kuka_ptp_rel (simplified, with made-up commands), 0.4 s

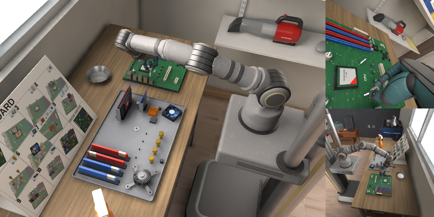R joints -18 63 -45 57 8 91 119, 527 -116 57, 0 0 -100, -70 -71 0, 1, tips 13 30 104, 13 50 105, 6 38 56. Torso joints 490. Base. Camera 207 797 926, 18 -63 -76, -95 -31 3

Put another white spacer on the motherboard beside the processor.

PTP_REL {A1 0.39, A2 1.47, A3 0.66, A4 -0.24, A5 0.57, A6 -0.91, A7 0.50}
GRIP(0.0)
